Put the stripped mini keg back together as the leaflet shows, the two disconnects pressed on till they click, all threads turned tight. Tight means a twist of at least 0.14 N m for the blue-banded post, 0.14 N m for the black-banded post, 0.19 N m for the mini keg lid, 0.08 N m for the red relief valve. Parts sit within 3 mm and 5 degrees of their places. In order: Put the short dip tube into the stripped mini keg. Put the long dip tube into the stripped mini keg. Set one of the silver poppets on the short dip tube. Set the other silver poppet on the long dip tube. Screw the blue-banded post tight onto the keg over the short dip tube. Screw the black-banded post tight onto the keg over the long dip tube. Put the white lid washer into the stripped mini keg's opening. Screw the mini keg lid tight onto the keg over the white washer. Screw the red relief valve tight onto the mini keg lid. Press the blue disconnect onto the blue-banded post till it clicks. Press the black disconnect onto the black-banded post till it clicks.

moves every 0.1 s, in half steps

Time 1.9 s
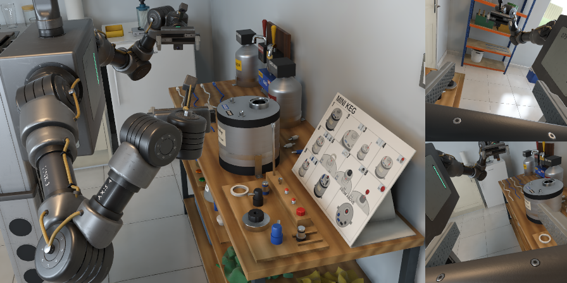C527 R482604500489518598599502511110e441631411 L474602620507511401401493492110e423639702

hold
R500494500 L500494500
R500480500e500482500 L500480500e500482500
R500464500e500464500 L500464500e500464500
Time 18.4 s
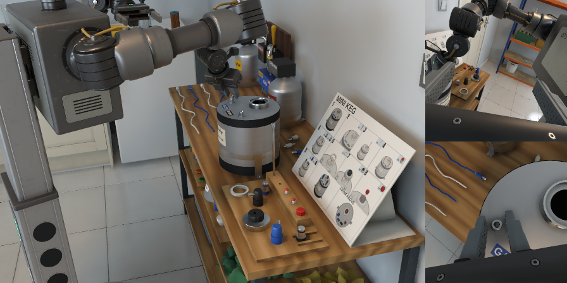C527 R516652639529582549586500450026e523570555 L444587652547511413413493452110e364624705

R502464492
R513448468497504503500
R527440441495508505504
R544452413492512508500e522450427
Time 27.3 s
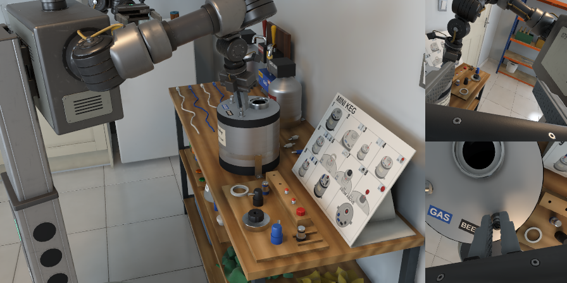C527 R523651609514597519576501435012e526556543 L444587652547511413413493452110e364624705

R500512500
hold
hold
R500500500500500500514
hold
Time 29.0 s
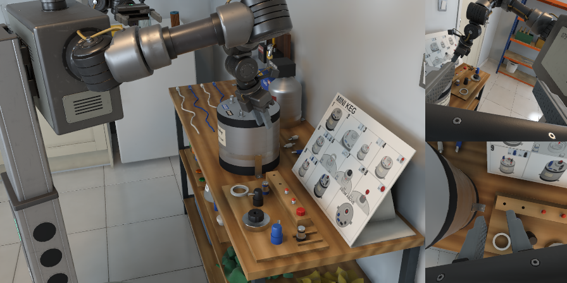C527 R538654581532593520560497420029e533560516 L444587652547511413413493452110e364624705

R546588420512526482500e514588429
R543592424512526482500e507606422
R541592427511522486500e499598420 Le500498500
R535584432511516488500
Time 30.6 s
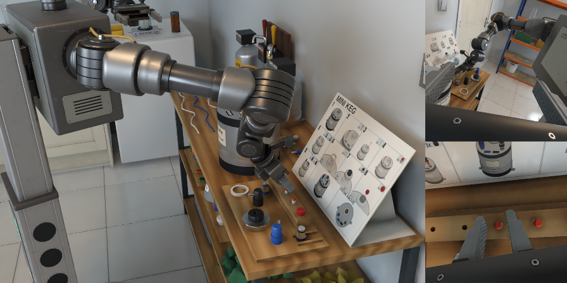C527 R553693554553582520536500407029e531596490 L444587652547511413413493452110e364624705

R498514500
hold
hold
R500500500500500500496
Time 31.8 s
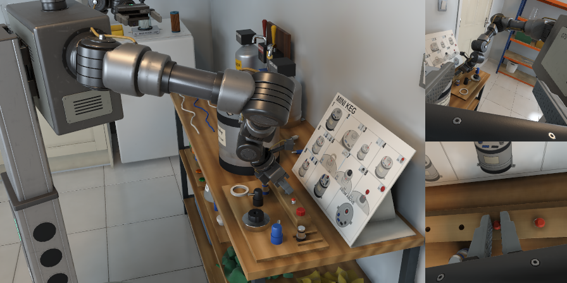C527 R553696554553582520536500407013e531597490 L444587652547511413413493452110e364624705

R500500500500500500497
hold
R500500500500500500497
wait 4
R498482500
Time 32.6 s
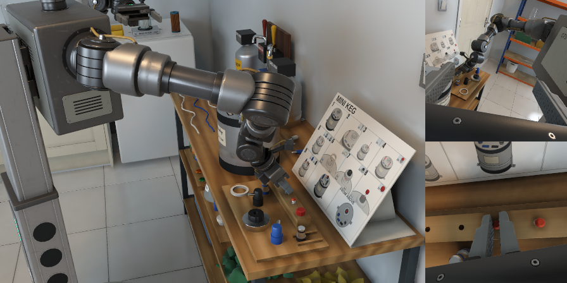C527 R553696554553582520536500407011e531597490 L444587652547511413413493452110e364624705

R498460502
R497434512500496500500e507458497
R492418527500490502500e508446508
R483402548500484502500e513432523
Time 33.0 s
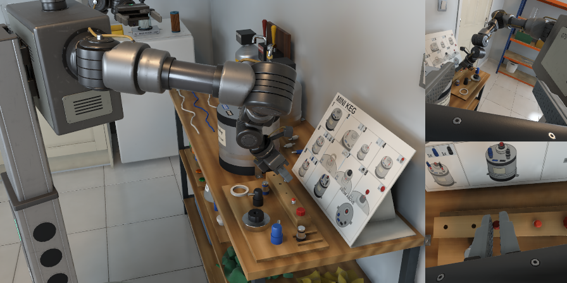C527 R552684556552583522539500408011e532589490 L444587652547511413413493452110e364624705

R476396564498478502500e511428541
R469398577497476503500e513430554
R463404584497474503500e507432561
R457412591500472502500e505434571
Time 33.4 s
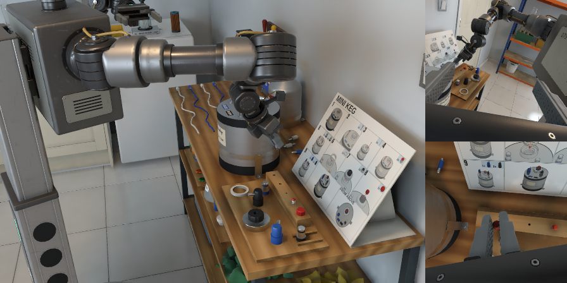C527 R546663572546584529554500416011e534575499 L444587652547511413413493452110e364624705

R454420596500470502500
R451428602500470500500
R447438603500472500500
R443448608502472500500e487460585
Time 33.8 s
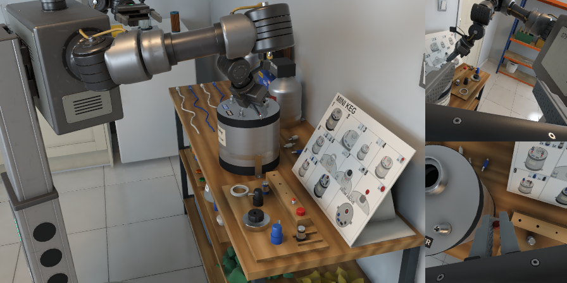C527 R536647592539584538570500429011e533564515 L444587652547511413413493452110e364624705

R442456612502474498500
R438470615502476498500
R437480617502478498500
R441496608502482498500
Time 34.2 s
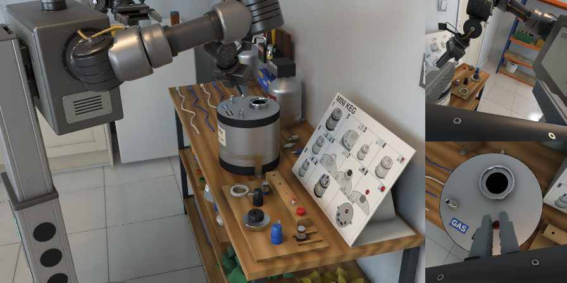C527 R525641613533583545581500441011e529559536 L444587652547511413413493452110e364624705

R446504597502486498500
R460508571502490498500e475508566
R474508545e483504541
R489504522502498500500
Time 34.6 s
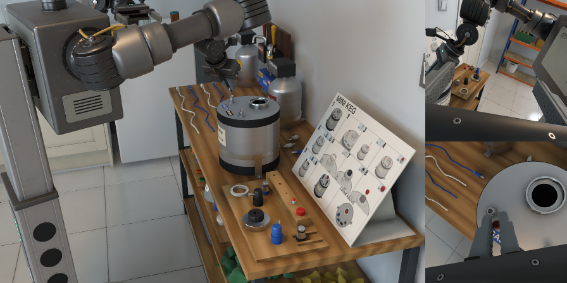C527 R514642632529582549586499449011e524561550 L444587652547511413413493452110e364624705

R497502505
hold
hold
R505508515
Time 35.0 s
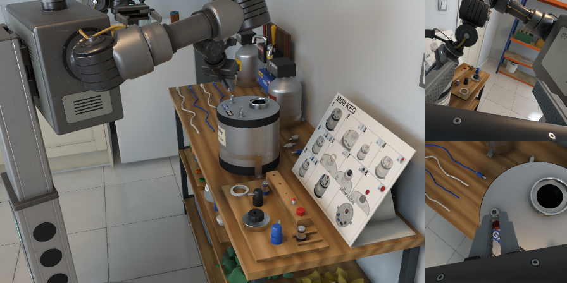C527 R514642633529582549586500449011e524561551 L444587652547511413413493452110e364624705

R510516529
R512520529
R510522521
R504522511
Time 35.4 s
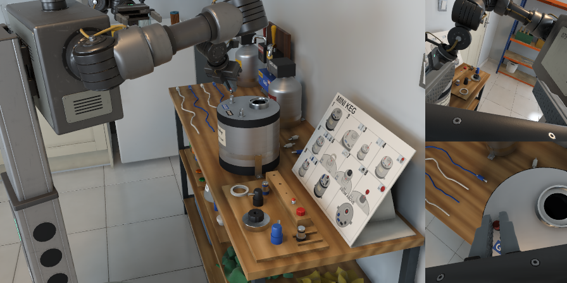C527 R516646639529582549586500449011e523565554 L444587652547511413413493452110e364624705

R500520502
R500512498
hold
R500500500
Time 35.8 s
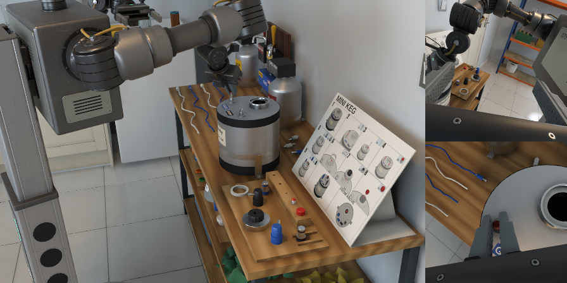C527 R516649639529582549586500449011e523567555 L444587652547511413413493452110e364624705

hold
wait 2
R500498500500500500514
hold
R500500500
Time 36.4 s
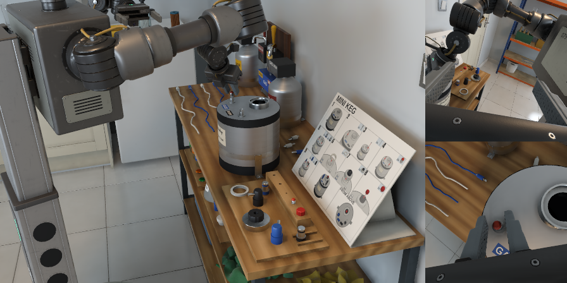C527 R516649639529582549586500449025e523567555 L444587652547511413413493452110e364624705

hold
R500490498
R500474498
R508456483500502500500
R518446455500508502500
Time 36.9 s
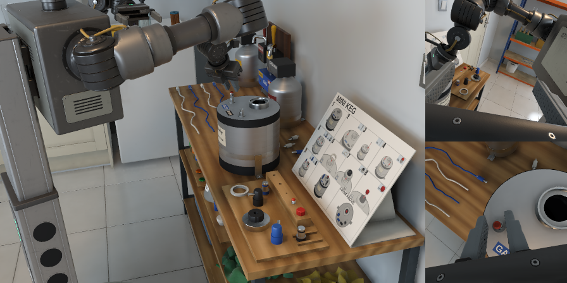C527 R517644638529582549586500449025e523564553 L444587652547511413413493452110e364624705

R531450423498512502500
R543470397498516502500e526466420
R549496382497520503504e528482410
R549520378497524503500e525496413
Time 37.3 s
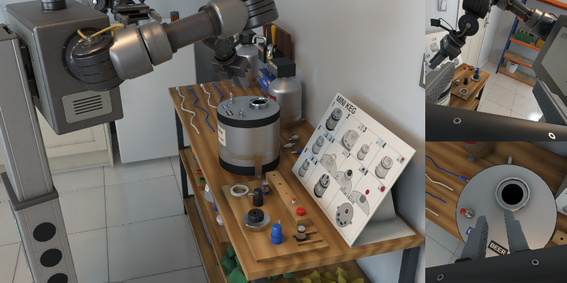C527 R523637622533583545581500441025e528557537 L444587652547511413413493452110e364624705

R544538383497526503500e524518419
R543550387495528503500e520526427
R543560389496530501500
R542564393498530502500
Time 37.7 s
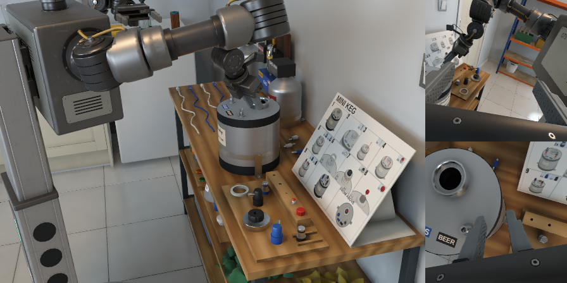C527 R534647595540585535566501425029e532562521 L444587652547511413413493452110e364624705

R542568393498530500500
R541570396498530500500
R541574398500528498500e505548431
R541576398500528498500e500550426
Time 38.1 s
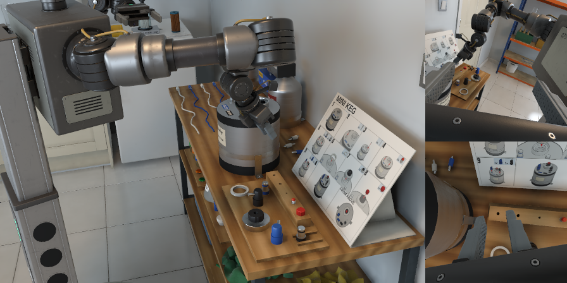C527 R542662572546585526548500412029e534573506 L444587652547511413413493452110e364624705

R540574400500526498500
R542576401500524498500
R541572407501522496500
R538570412501518496500
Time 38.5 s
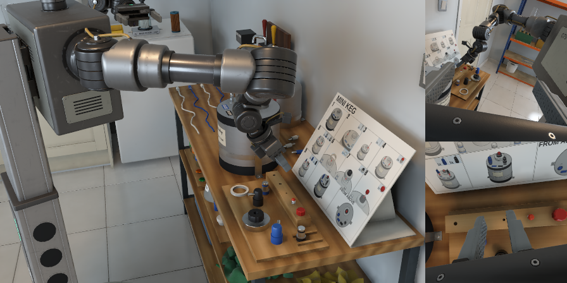C527 R550676555551584518534500406029e532584489 L444587652547511413413493452110e364624705

R530558429501514496500e482534441
R521540451500508498500e486520462
R512520472500504498500e491510474
R505508489e496504489
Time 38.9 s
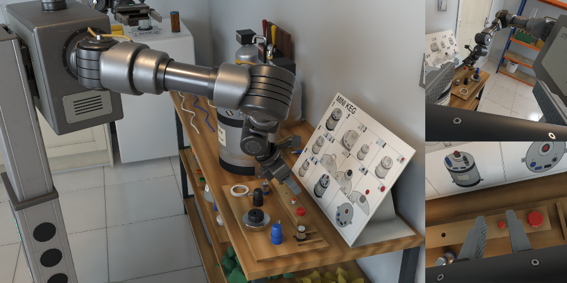C527 R556687541554583514525500403029e529590480 L444587652547511413413493452110e364624705

hold
hold
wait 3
R500498502
hold
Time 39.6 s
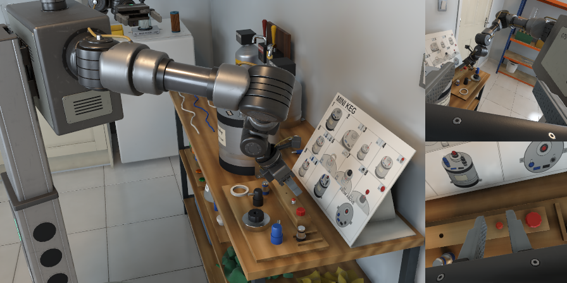C527 R556687540554583514525500403029e529590480 L444587652547511413413493452110e364624705

hold
hold
R498518500
R498536500502500502500
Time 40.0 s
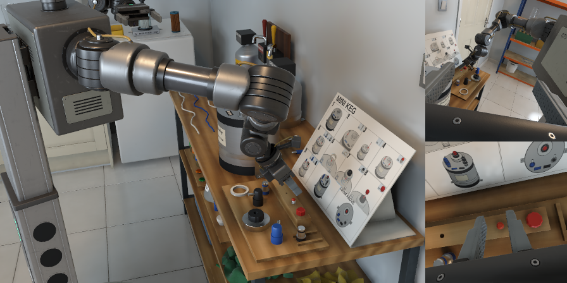C527 R556688541554583514525500403029e529590480 L444587652547511413413493452110e364624705

R498544498
R500538498
R498524500
hold
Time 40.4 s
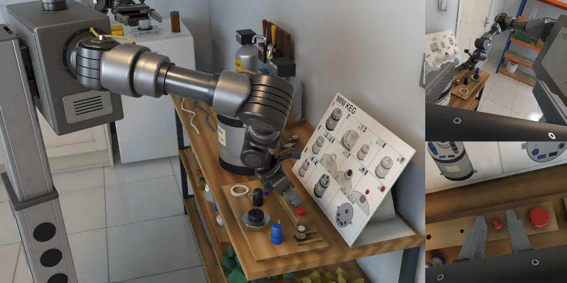C527 R556695540553583514525500403029e528595481 L444587652547511413413493452110e364624705

R500500500
R500500500500500500496
hold
R500500500
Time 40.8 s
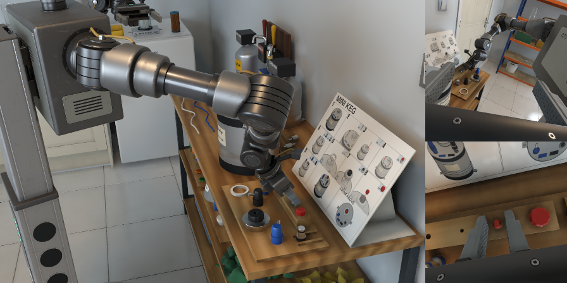C527 R556696540553583514525501403025e528595481 L444587652547511413413493452110e364624705

R500500500500500500496
hold
R500498500500500500496
hold
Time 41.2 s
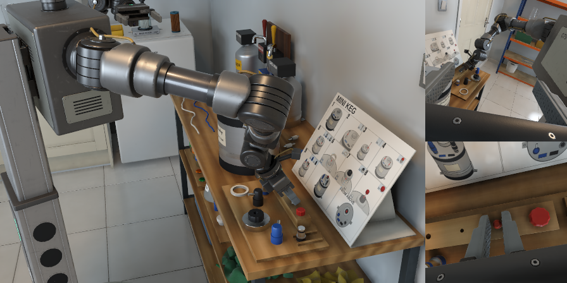C527 R556696540553583514525501403017e528595481 L444587652547511413413493452110e364624705

R500500500500500500496
hold
R500500500500500500497
hold
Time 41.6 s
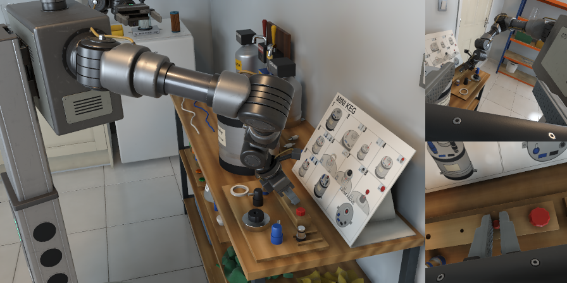C527 R556696540553583514525501403011e528595481 L444587652547511413413493452110e364624705

R500500500500500500497
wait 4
R500482500
R500462502
R494438511500496500500e505460497
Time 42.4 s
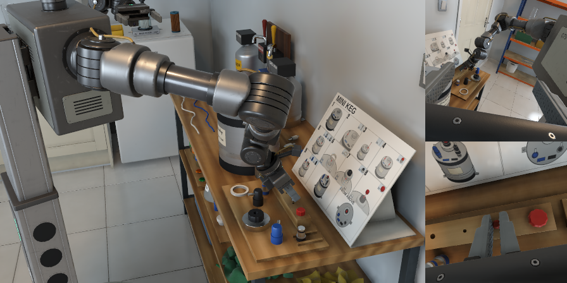C527 R556693541553583514525501403011e528593480 L444587652547511413413493452110e364624705

R485424521500488502500e504450499
R475408540498480502500e511442506
R465402558498474502500e511442523
R457402573500470502500e514434538
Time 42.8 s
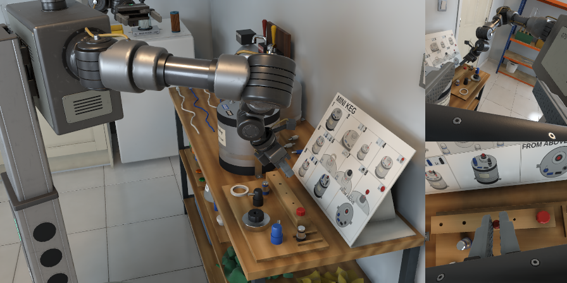C527 R551674548550584521538500407011e530582481 L444587652547511413413493452110e364624705

R452412579499470504500e515438552
R448416587500468502500e514440565
R447426591500468500500
R446430597500468500500
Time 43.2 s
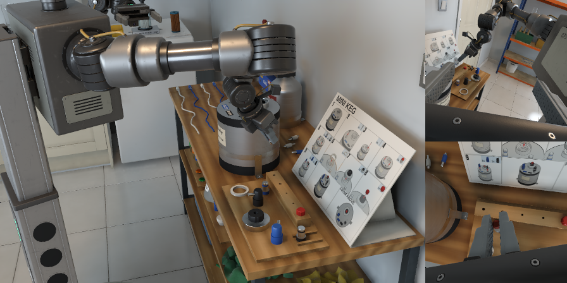C527 R540656566544584531558501418011e533569493 L444587652547511413413493452110e364624705

R444436598500472500500
R443444602502474498500e499452598
R442454604502478498500e494458601
R445468601502482498500e487464604
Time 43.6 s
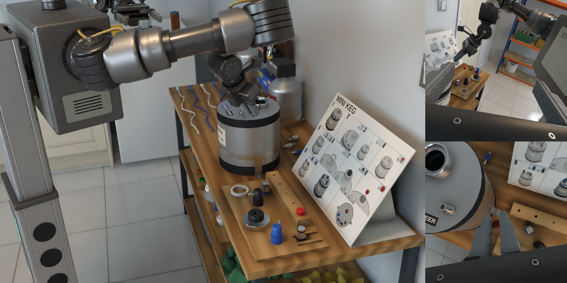C527 R530645584539584539571500429011e533559513 L444587652547511413413493452110e364623705

R449480591502488498500e484478601
R463492568500494500500
R476498544500496500500
R489500522
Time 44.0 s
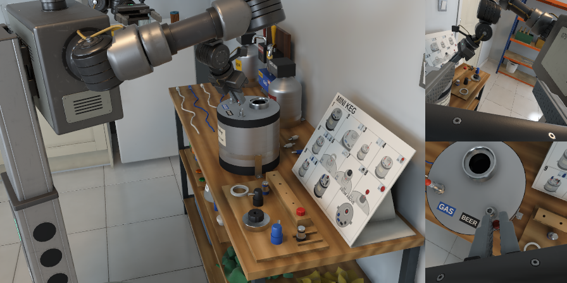C527 R521642601536583542576500435011e530556530 L444587652547511413413493452110e364624705

R497500505
hold
hold
hold
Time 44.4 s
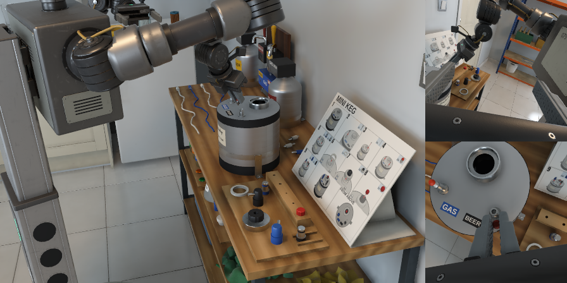C527 R520642603536583543576500435011e530556531 L444587652547511413413493452110e364624705

hold
R507510514
R515518526
R516522528
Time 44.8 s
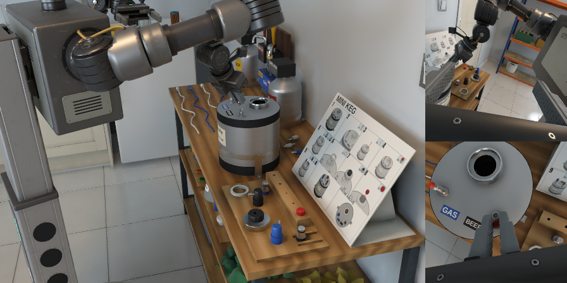C527 R521644606536583543576500436011e530559533 L444587652547511413413493452110e364624705

R512522521
R506522511
R502520502
R500512498
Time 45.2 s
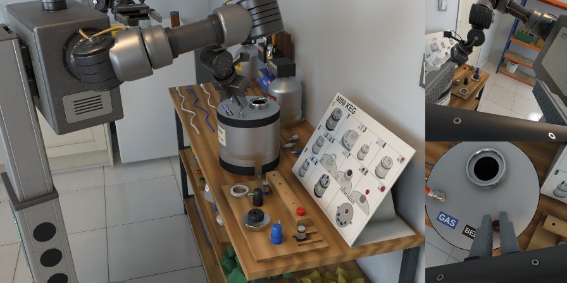C527 R523648609536583542576500435011e530563534 L444587652547511413413493452110e364624705

hold
hold
hold
R498500500500500500514
hold
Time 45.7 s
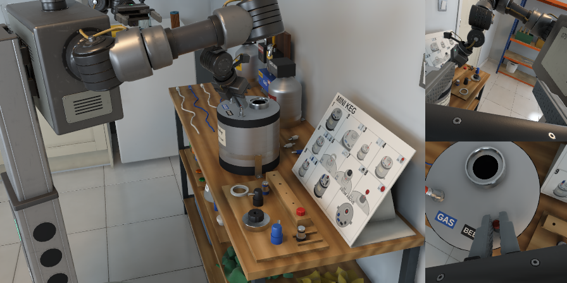C527 R523649609536583543576500435016e530563534 L444587652547511413413493452110e364624705

hold
hold
R500492500
R500476500
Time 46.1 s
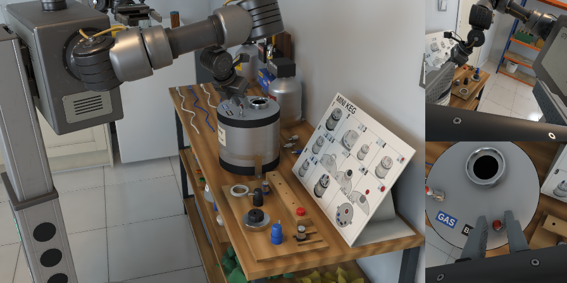C527 R523649609536583543576500435025e530563534 L444587652547511413413493452110e364624705

R505464485499504504500
R513456460496508509500
R521476431492512517515e506470434
R527512408489518522500e511494421
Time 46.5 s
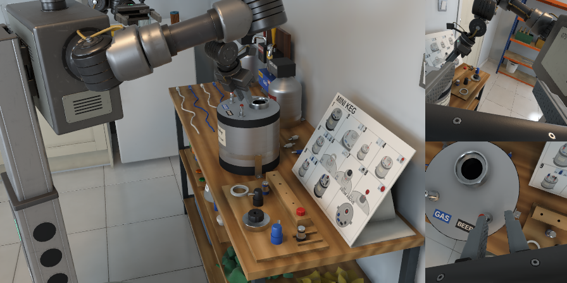C527 R526642599531587537572504430025e531557526 L444587652547511413413493452110e364624705

R530550400486524528500e515524423
R527576408481526531500e515544442
R524590421479528530500e512552466
R520598429479530528500e508556481
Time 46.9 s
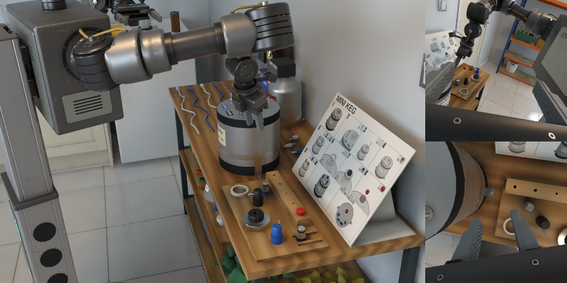C527 R531656582519596522558508419040e534564513 L444587652547511413413493452110e364623705

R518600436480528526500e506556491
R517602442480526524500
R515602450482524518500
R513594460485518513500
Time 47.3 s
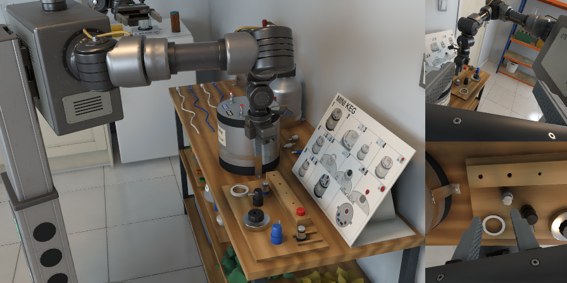C527 R535680569503600505538503408040e535577513 L444587652547511413413493452110e365624705

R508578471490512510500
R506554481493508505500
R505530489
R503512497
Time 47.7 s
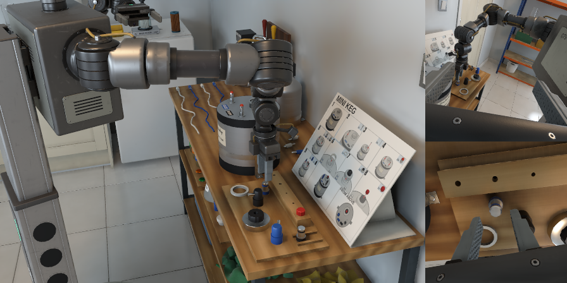C527 R536690565500600500533500406040e534586515 L444587652547511413413493452110e365624705

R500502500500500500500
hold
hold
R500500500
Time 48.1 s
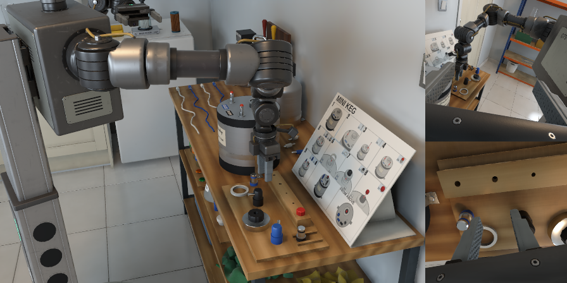C527 R536690565500600500533500406040e534586515 L444587652547511413413493452110e365624705

R496500507500504500500
R487502520500514500500
R477502538500524500500
R468504554500536500500
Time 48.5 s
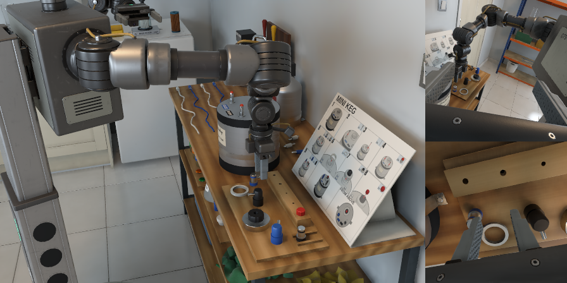C527 R533690570500600500521500402040e534587518 L444587652547511413413493452110e365624705

R467512556500536500500e492514556
R474528541500526500500e490522545
R487538524500514500500
R494548507500506500500
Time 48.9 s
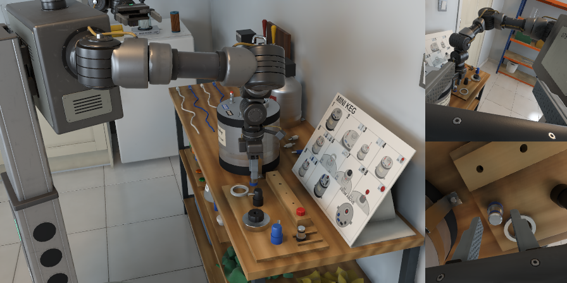C527 R528695578500600500505500400040e532592527 L444587652547511413413493452110e364623705

R500548500
R500540500
R500526500
R500512500
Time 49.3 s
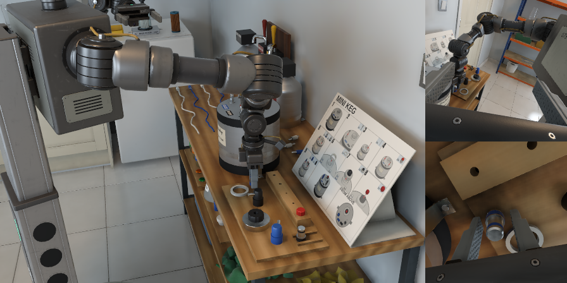C527 R528704578500600500504500400040e531598529 L444587652547511413413493452110e364623705

R500502500500500500460
hold
hold
hold
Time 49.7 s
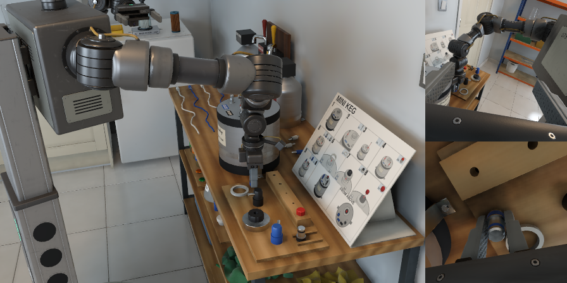C527 R528704578500600500504500400024e531598529 L444587652547511413413493452110e364623705

hold
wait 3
R501484496
R502466490
R503442484500488500500
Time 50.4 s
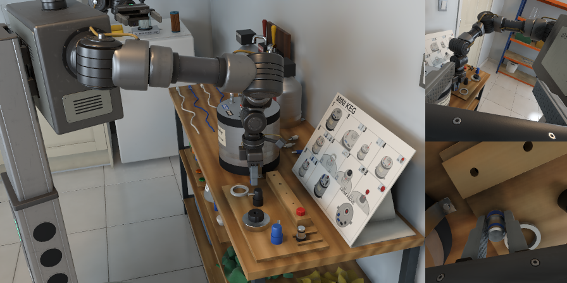C527 R529701577500600500504500400024e531596528 L444587652547511413413493452110e364623705

R504424480500474500500
R507402477500454500500
R507388477500438500500e511406468
R505380485500422500500e503398478
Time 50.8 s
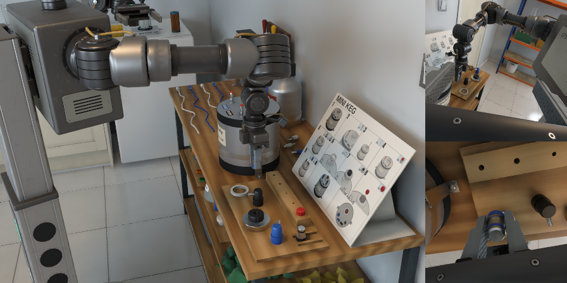C527 R530682573500600501534500406024e534581521 L444587652547511413413493452110e364624705

R503378497500412502500
R501380515498404502500
R501384533500398500500
R494396554500392500500
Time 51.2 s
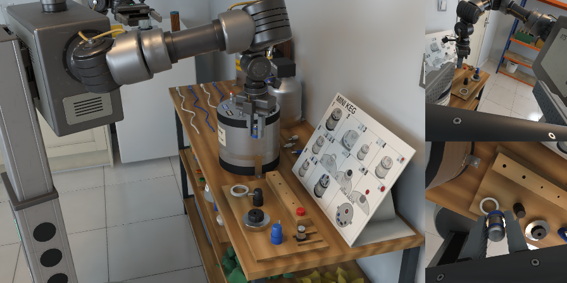C527 R530657575500600500586500449024e532561520 L444587652547511413413493452110e365624706

R489410576500390500500e473426566
R486430593500390500500e466436589
R483448605500392500500e460452600
R479468612500396500500e452468606
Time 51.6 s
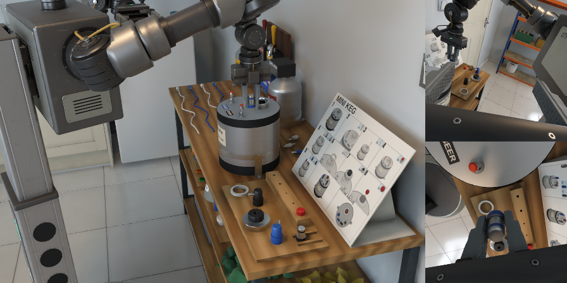C527 R528641594500600500597500525024e525548537 L444587652547511413413493452110e364624705

R476480618500400500500
R472492619502406500500
R470498616502414498500
R468506606502428498500
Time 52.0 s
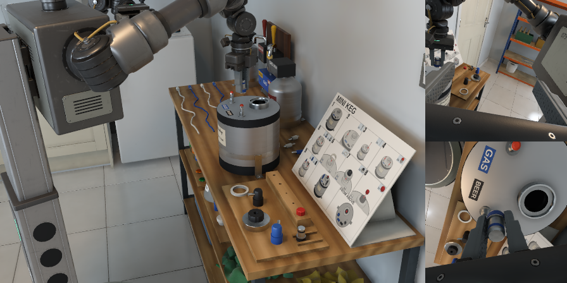C527 R523639615499600500565501576024e513545560 L444587652547511413413493452110e364624705

R469508594502442500500
R475508568502462500500
R484504544500478498500
R492502519500490498500
